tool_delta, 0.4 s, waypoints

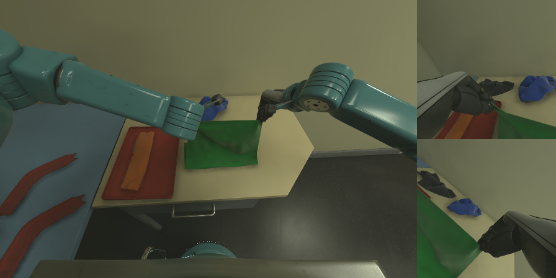R 174 350 364, -9 99 6, -8 -7 99, 0, tips 13 45 123, 22 49 125, 3 47 126. L -74 353 363, 20 90 39, 71 14 -69, 0, tips 14 -46 124, 23 -51 126, 4 -44 123. Base. Head 0 52. Camera 1362, 0 78 62, 100 0 0

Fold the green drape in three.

R495524526500500500500t505523489i497482491m502490495 L505484533500500500500t504475488i495520491m501505497 B500500500 E500500
